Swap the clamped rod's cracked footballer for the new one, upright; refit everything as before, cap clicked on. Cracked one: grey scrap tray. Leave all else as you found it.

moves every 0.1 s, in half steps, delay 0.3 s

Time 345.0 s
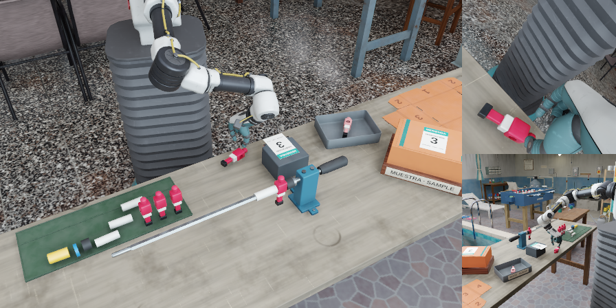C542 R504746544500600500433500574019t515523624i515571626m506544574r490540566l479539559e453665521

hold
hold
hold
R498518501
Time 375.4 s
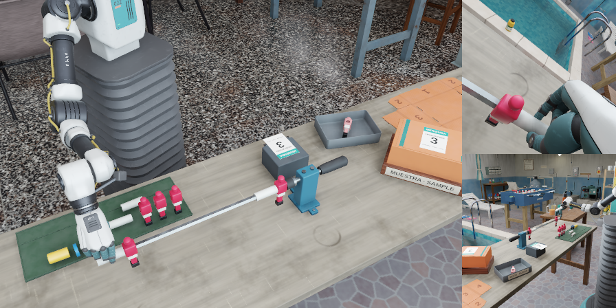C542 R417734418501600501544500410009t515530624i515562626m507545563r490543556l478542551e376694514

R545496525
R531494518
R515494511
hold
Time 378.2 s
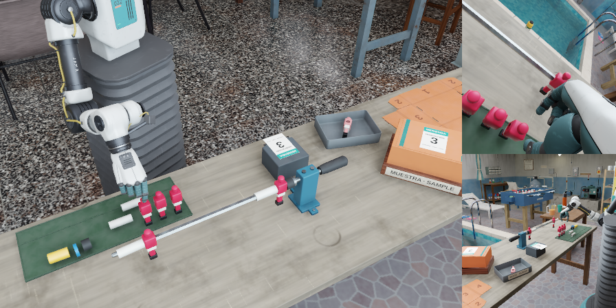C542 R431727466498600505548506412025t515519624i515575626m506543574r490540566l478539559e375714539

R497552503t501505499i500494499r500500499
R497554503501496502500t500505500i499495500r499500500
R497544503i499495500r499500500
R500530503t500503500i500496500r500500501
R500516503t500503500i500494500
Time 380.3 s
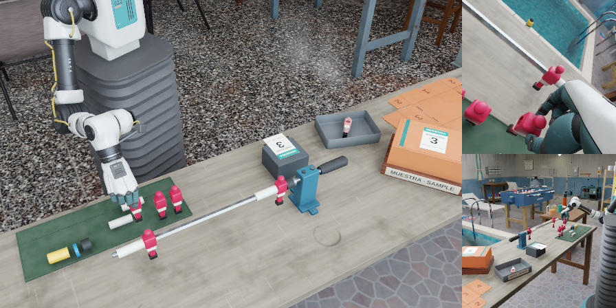C542 R422729456497600506549507413012t515527624i515564625m506543566r490540559l479541553e362708530

R437498409498504501500
R458498413
R485502413m500501499r499502499
R514506418
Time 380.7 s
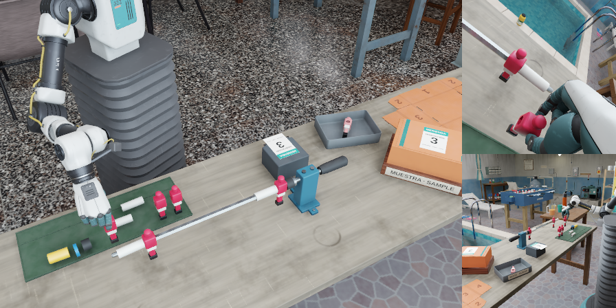C542 R407729437497600506547507412012t515527624i515564625m506544564r490541557l478542551e354699519

R534506432
R539504457
R529500478
hold
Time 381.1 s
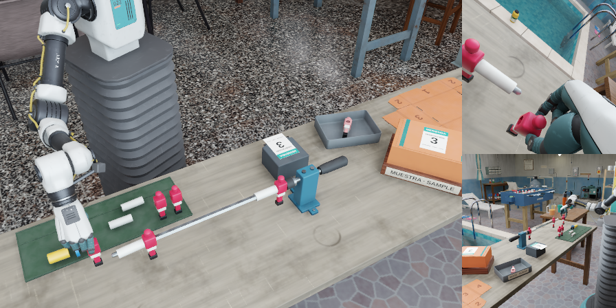C542 R405731419497600506546507411013t515527624i515564625m507545563r490543556l478542551e369691511

R504494502
R501496504
hold
R504496505
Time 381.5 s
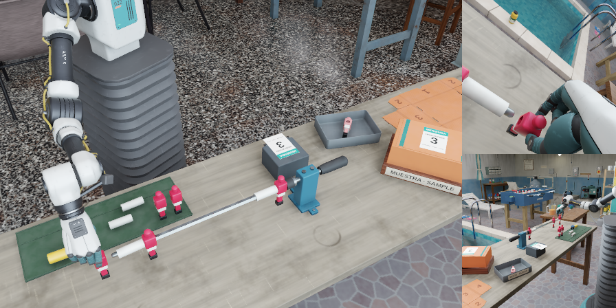C542 R410731414497600506546507411013t515527624i515564625m507545563r490543556l478542551e375688509

R512496508
R522498510499498498500
R528498515
R532496520
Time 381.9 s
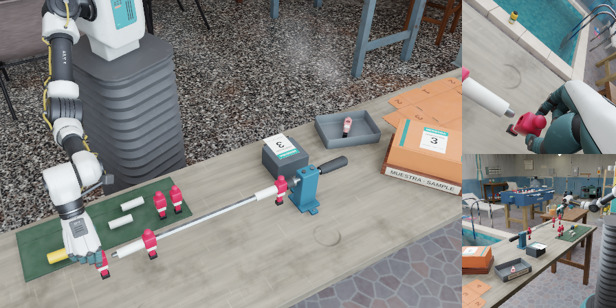C542 R410731414497600506546506411013t515527624i515564625m507545563r490543556l478542551e376688509

R542496525
R551496530
R558494532
R557494531
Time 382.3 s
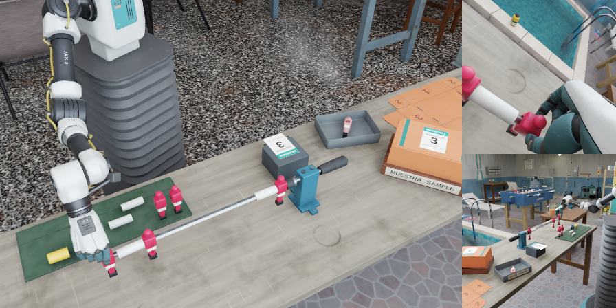C542 R416732417497600505547506412013t515527624i515564625m507545563r490543556l478542551e379691511

R549496527
R535496520
R519496513
hold
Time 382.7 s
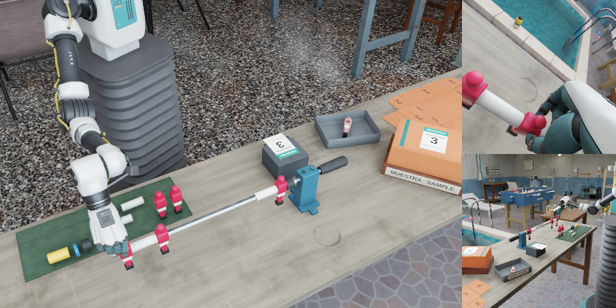C542 R427732423497600505546506412013t515527624i515564625m507545563r490543556l478542551e385693514

hold
hold
hold
Rt501507499i501494499
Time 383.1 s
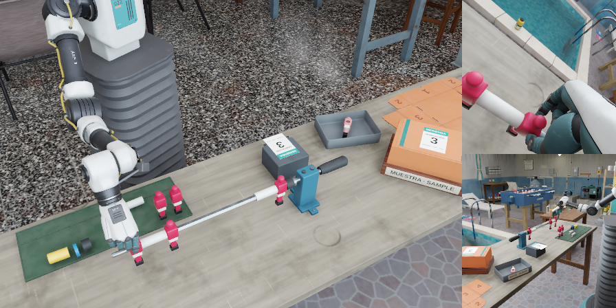C542 R430732424497600505547506412013t515527624i515564625m507545563r490543556l478542551e387693515

R498494501t500499500i500499500
Rt500498500i500502500
R498490501t500496500i500504500
R498474504497500500500t500493500i500509500m500500502r500499502l500499501
R498456507495500497500i500508500m500499506r501497503l501497503
R493444516492502496500t500497500r500499505l500499504
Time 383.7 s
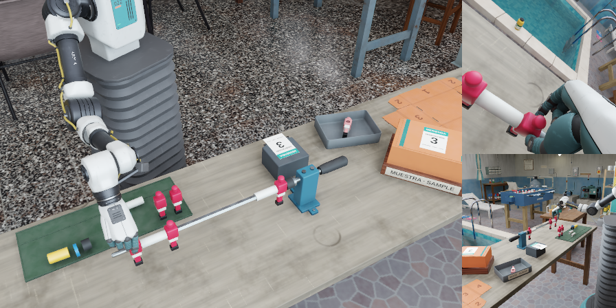C542 R430732424497600505547506412016t515524624i515565625m507545563r490543556l478542551e387693515

R489448530492502496500t500501500i500501500m500500506r500499503l500499503
R480476554m500500506r500501505l500501504
R472508573499500498500m500499505r500499505l501499505
R469532584r500499505l501499504
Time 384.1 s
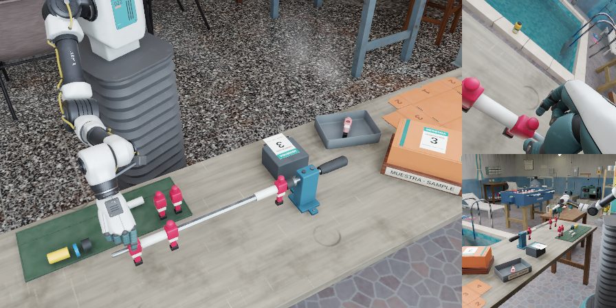C542 R429724426499600501546501411025t515519624i515574625m507544568r490541560l478540554e382696516

R467544588
R464562591i502480500m500500501
R459576592i505464501
R457594588i506457501
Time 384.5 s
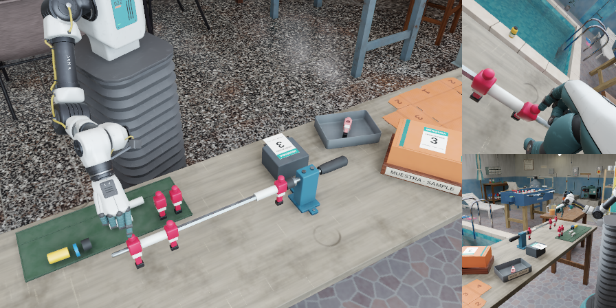C542 R425723438502600497546496411034t515520624i512596624m507543574r490540565l479539559e369705524

R465566574i501494499
R467562572i499504501
R469554565i499508501
R476542552
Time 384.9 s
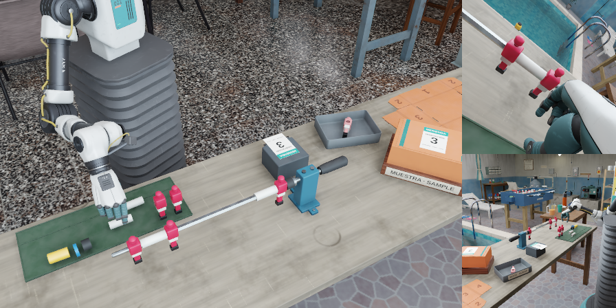C542 R417737454501600499546499411019t515520624i516565624m507543574r490540566l479539559e354712537

R484530537i500502500
R493516519
R498504507
hold
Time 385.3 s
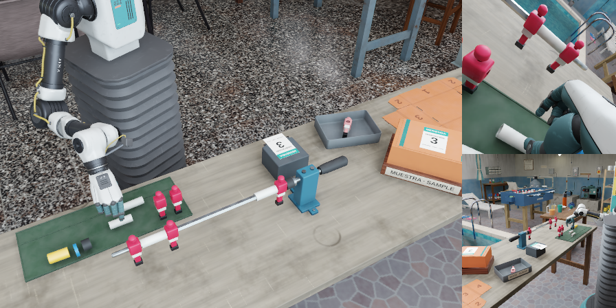C542 R411747466500600500546499411022t515521624i515572625m507543574r490540566l479539559e345714546

hold
hold
hold
R503498500
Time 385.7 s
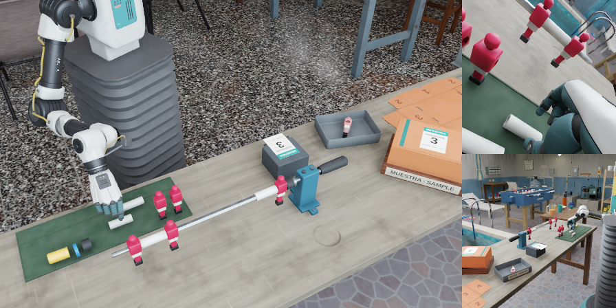C542 R410749467500600500546500411022t515521624i515573625m507543574r490540566l479539559e345714547

hold
hold
hold
R501512502
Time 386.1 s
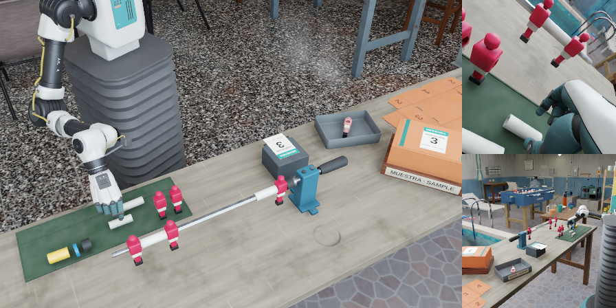C542 R410749467500600500546500411022t515521624i515573625m507543574r490540566l479539559e345714547

R501526502t500503500i500497500
R500538500t500504500m500500499
R500536500t500504500i500497500m499500500
R501530502t500504500i500496500
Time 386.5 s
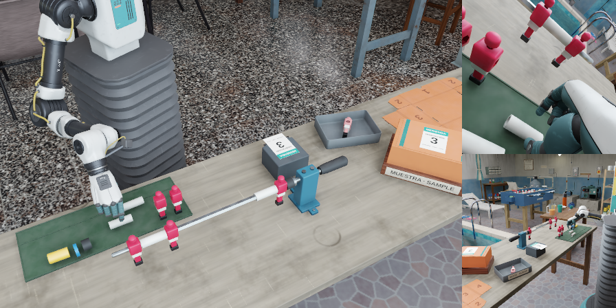C542 R410751467500600500546500411022t515521624i515572625m507543574r490540566l479539559e346715548

R501522502t500504500m500500501
R501510502i500496500
R501504502t500504500i500496500
Ri500496500
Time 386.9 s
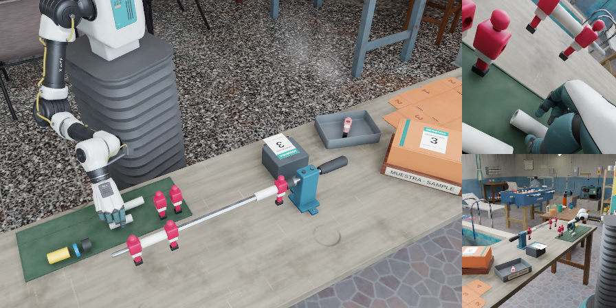C542 R410758467500600500546500411015t515526624i516568625m506543574r490540566l479539559e347716550

Rt500504500i500496500
Rt500501500i500499500
Rt500506498i500494498m500500498r500500499l500500499
Rt501511496i501489496m500500497r500500497l501500497
R502486499t501513496i502487496m500500497
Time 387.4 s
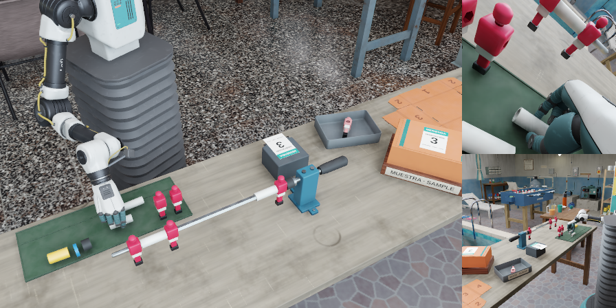C542 R410759467500600500546500411009t515530624i515564625m506543574r490540565l479539559e348716550

R503466497t501513496m500500497r500500497
R501444486m500500497r500500497l501500497
R496434470m500500497
R488436445m500500497r500500497
R480450423m500500497r500501497l500500498
R473462405
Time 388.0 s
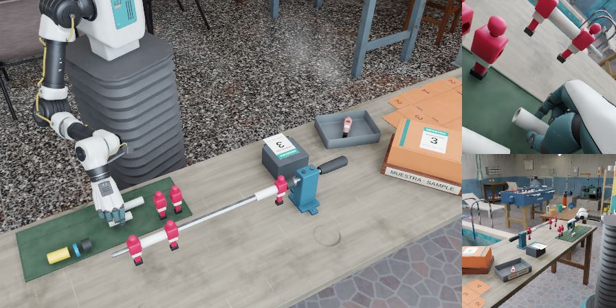C542 R410752465500600500546500411008t515530624i516564625m507544570r490540561l479539555e346714545

R469466398m500500497r500501498l500501498
R469468398
R469468398m500500497r499501498
R477470404
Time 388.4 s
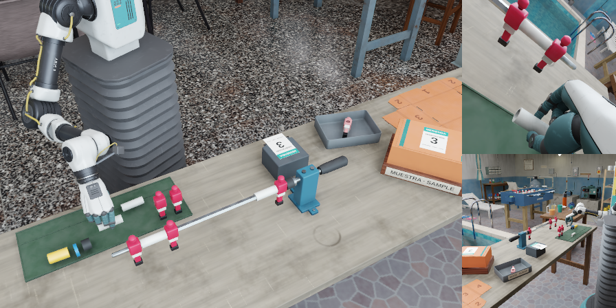C542 R406743449500600500546500411008t515531623i516564625m507544567r490540558l479539553e345705531

R488472414m500501498l500501499
R507476421
R522480424r500502499
R532482439498498501500
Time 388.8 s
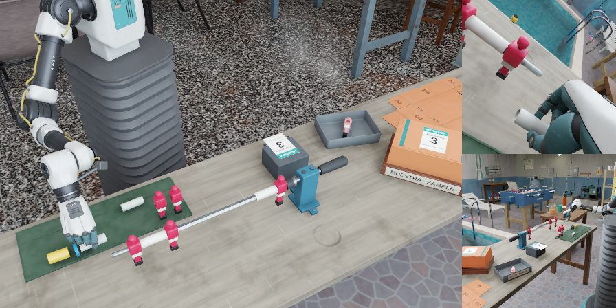C542 R401738429500600501546500411008t515531623i516564625m507544563r490541557l479540552e353698519

R533486459
R526490481
hold
hold
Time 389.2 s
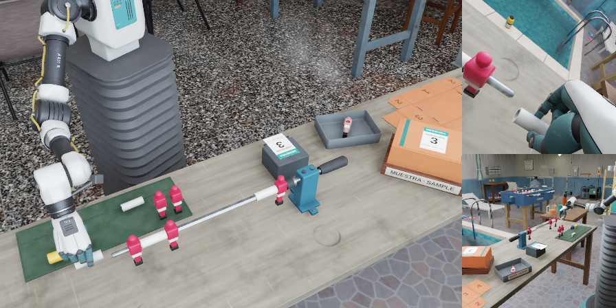C542 R405734415500600501547501411009t515531623i516564625m507545563r490543556l478541551e369691511

hold
R500496503
hold
R504496505
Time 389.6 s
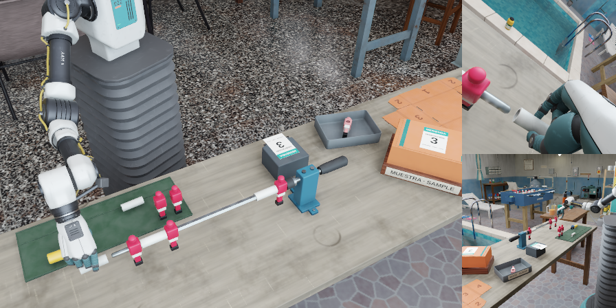C542 R407734413500600500547500412009t515531623i516564625m507545563r490543556l478541551e371690510

R511496509498502501500
R520496517498504501500
R529496522
R538494523
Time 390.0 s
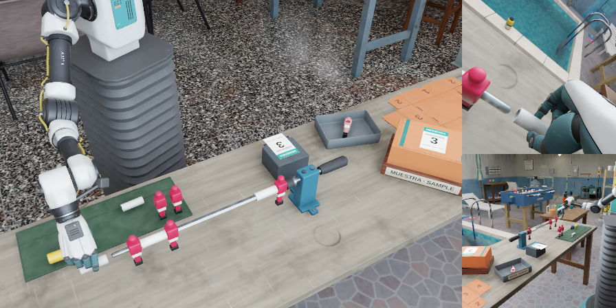C542 R408734413500600500546500411009t515531623i516564625m507545563r490543556l478541551e372691511

R549496527
R557496531
R564496535
R562494534
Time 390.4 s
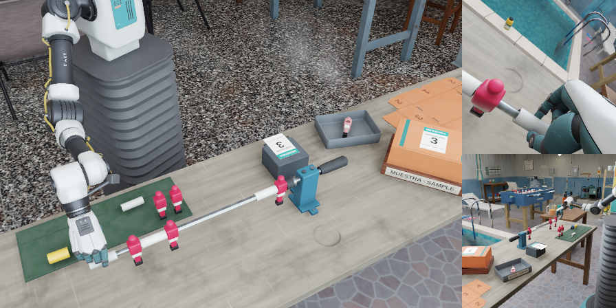C542 R415734417499600499545500411009t515531623i516564625m507545563r490543556l478541551e375694513

R550494529
R536496522t502512497i501487496l500501500
R520496512
hold
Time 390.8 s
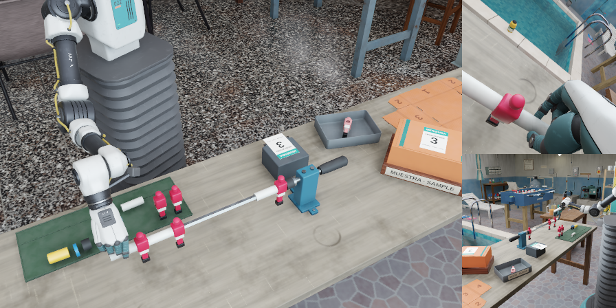C542 R427734423499600500545500411009t515531623i516564625m507545563r490543556l478541551e382696517

hold
hold
hold
hold
R498494504
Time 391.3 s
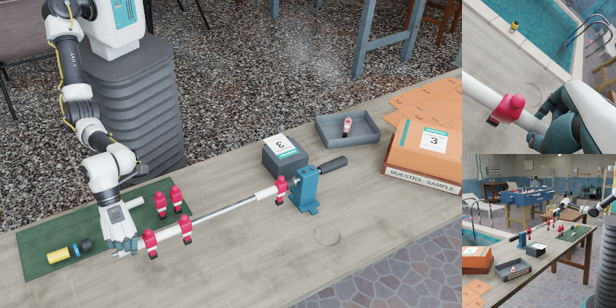C542 R430734424499600500545500411009t515530624i515563625m507545562r490543556l478542551e384697518

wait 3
R498496504t501507498i501494498
R497496503t500501500i500500501
R497494503t500498500i500502500
R500488503t500499500i500501500
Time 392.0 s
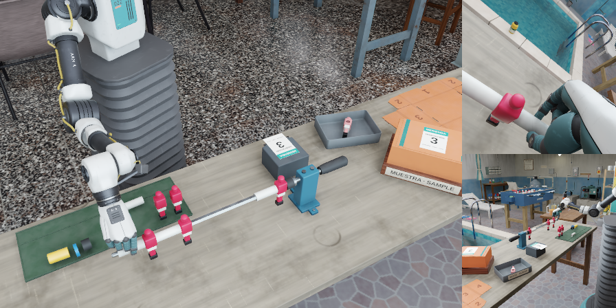C542 R429734425499600500545500411009t515530624i515563625m507545562r490543556l478542551e384697518

R500472506t500497500i500502499
R498454510t500495500i500504500m500500501
R492446528499498498500t500492500i500508500m500499505r500499502l500499501
R489450549t500493500m500499506r500498506l501498505
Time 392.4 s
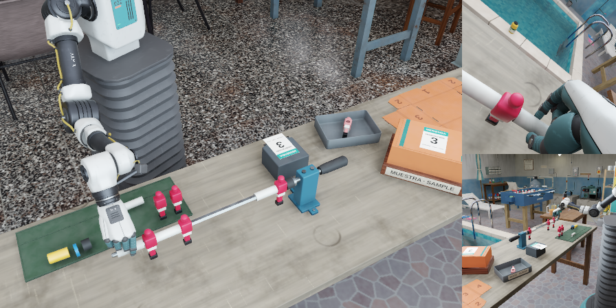C542 R429733425499600500545500411012t515528624i515565625m507545562r490543556l478542551e383697517

R488464573502498499500m500500507r500498504l500498504
R492476587i500502500m500500506r500498506l501498506
R507492593504500502500m500500505r500499505
R524502594504500502500l501500504
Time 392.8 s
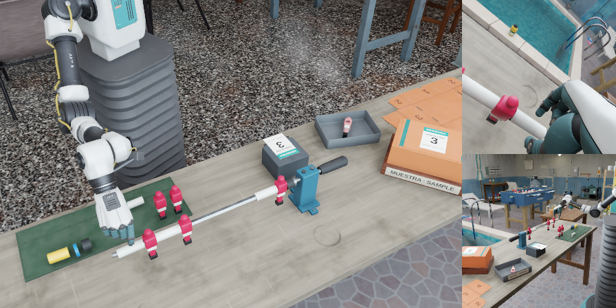C542 R427724430500600499546499411023t515521624i515573625m507544568r490541559l478540554e377700520

R543510597505498503500m499500502l500500502
R552514600505498503500r500500501l500500501
R553514597505498503500r500500501
R549512589507498502500
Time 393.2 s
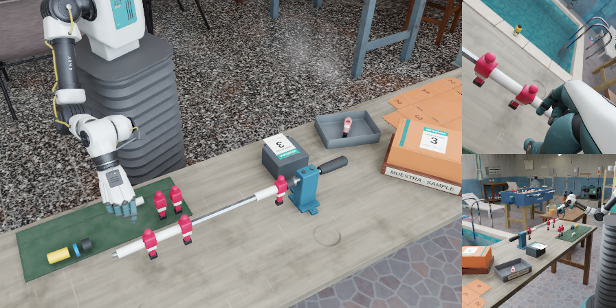C542 R429723448500600500546500411024t515520624i515574625m507544573r490540565l479539559e376708530

R536508571
R527506551
R513502528501500502500
hold
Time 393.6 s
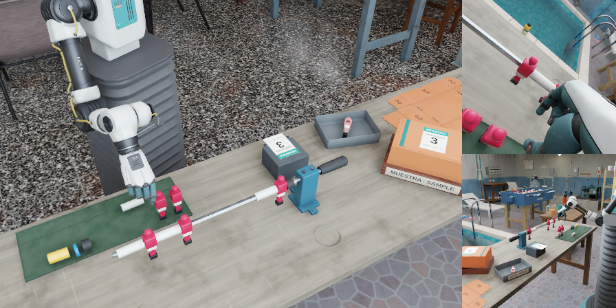C542 R439726466498600504547505412024t515520624i515574625m506544574r490540566l479539559e387714543

hold
hold
R495514504
R492532506502498499500t500503500i500497500
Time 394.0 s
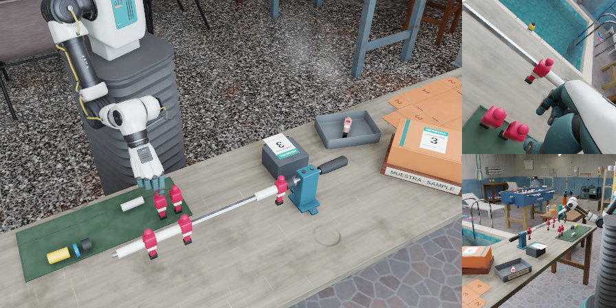C542 R441727471497600505547505412024t515520624i515574625m506544574r490540566l479539559e389715546

R492552506t500504500
R497554503i500497500
R500548503t500503500i500496500
R500534503t500503500
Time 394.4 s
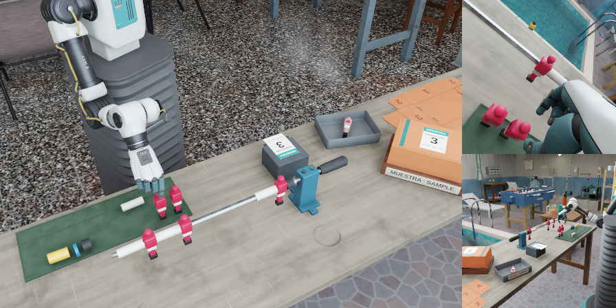C542 R440731472498600506548506412023t515521624i515573625m506543574r490540566l479539559e386716548

R501516502t500503500i500496500
R501506502t500503500i500496500
Rt500503500
Rt500503500i500496500
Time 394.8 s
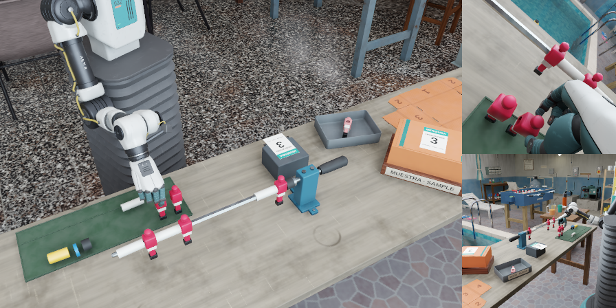C542 R440740472498600506548506412017t515525624i516569625m506543574r490540566l479539559e384717550

Rt500498500i499498500
Rt500504499i500496499r500500499
Rt501510498i501491498m501500497r500500497l501501498
R500484503t501515496i502488496
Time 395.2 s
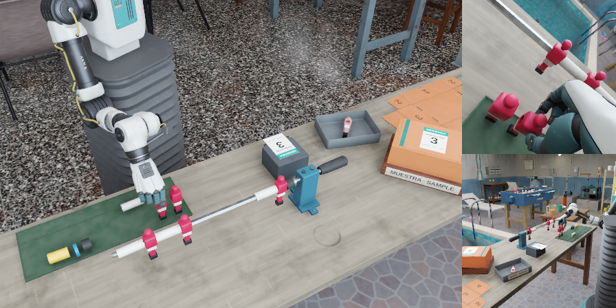C542 R440741472498600506548506412014t515526624i515567626m506543574r490540566l479539559e384717550

R498462501m500500497r500500497l501500497
R492442494t501513497i502486496m500500497r500500497l500500498
R480436480m500500497l500500498
R461448460m500500497r500500497l500500498
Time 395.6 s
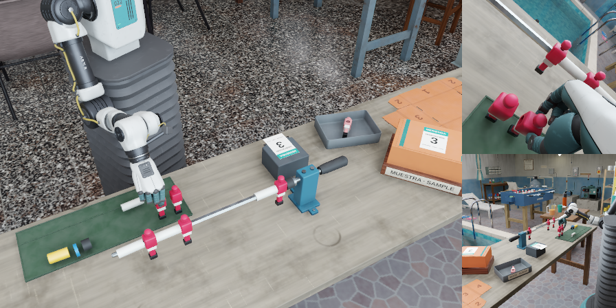C542 R440738472498600506548506412011t515528624i516565625m507544571r490540563l479540557e384717549

R441472439m500500497l501501498
R427490423501502502500t501514496i501487496m500500497r500501497l500501498
R421496418
R420496413m500500497r500501498l500500498
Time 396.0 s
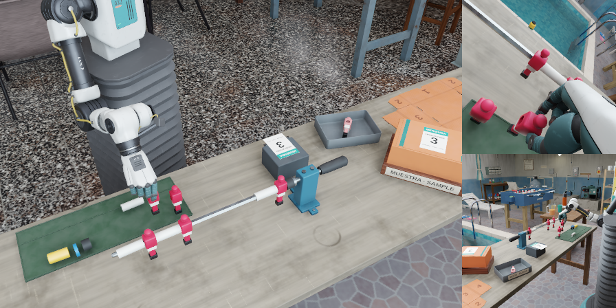C542 R433729464498600506548506412011t515528624i516565625m506544567r490540560l479540555e378714539

R419496416
R421496415m500501498r500501498l500501498
R421496415497502500500
R431498414
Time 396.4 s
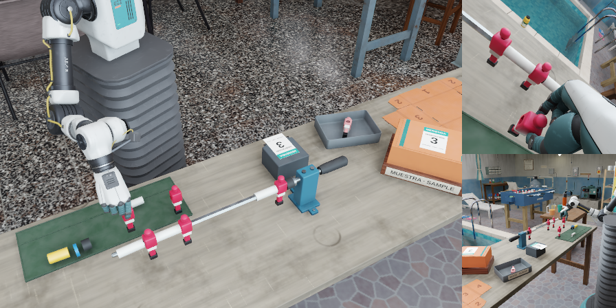C542 R418730447497600507547507412011t515528624i515565625m507544564r490541558l479540552e362706526

R452502418r499501499
R482502416
R516504419
R536504434
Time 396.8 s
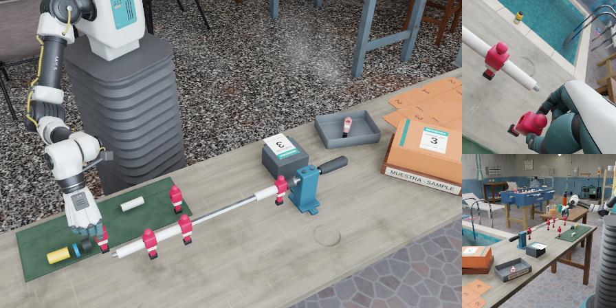C542 R404730429497600506546507412012t515528624i515565625m507545563r490542556l478542551e357697517

R541504458
R529500481
R515496496
hold
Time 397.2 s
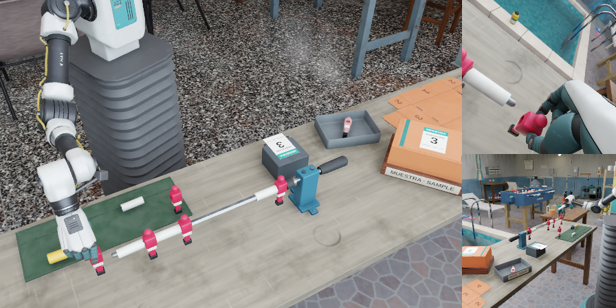C542 R408732415497600506546507412012t515528624i515565625m507545563r490542556l478542551e373689509

hold
R511498509500498497500
R521498516
R530498520500498497500
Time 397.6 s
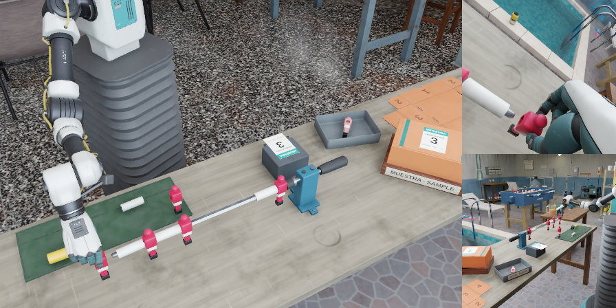C542 R410732414497600506546506412012t515528624i515565625m507545563r490542556l478542551e376688509

R534496521
R542494525
R551496530
R555496532
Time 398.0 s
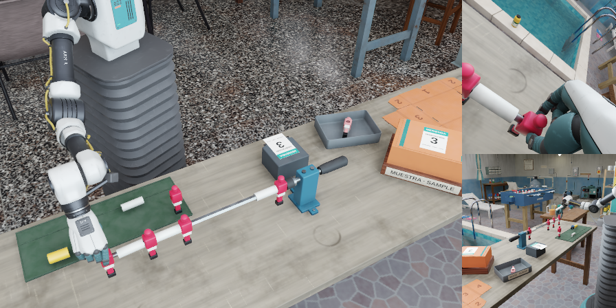C542 R415732417499600506548506412012t515528624i515565625m507545563r490542556l478542551e377690510

R557496531
R546494527
R535494520
R517496511
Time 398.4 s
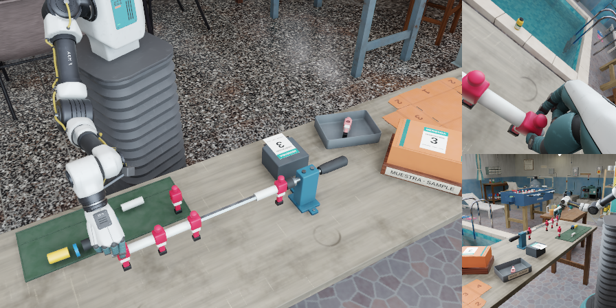C542 R426732422499600506548506412012t515528624i515565625m507545563r490542556l478542551e383693514

hold
hold
Rt500510498i502490498
R497496503t500503499i501497499
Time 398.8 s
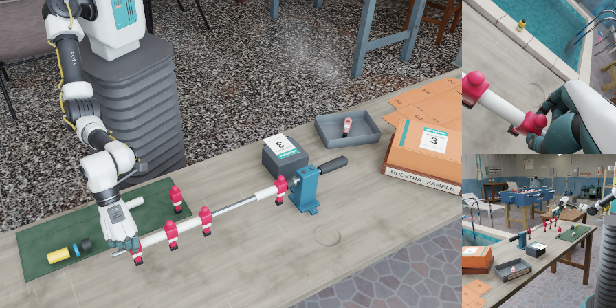C542 R430732425499600506547506412012t515528624i515565625m507545563r490542556l478542551e386693515

Rt500499500i500501500
R500490503t500497500i499503500
R500474503496500498500t500495500i499505500
R500454506493502498500t501492500i500508500m500499505r500500503l501498502
R494446518492502499500t500494500i500506500m500500506r500499503l501498505
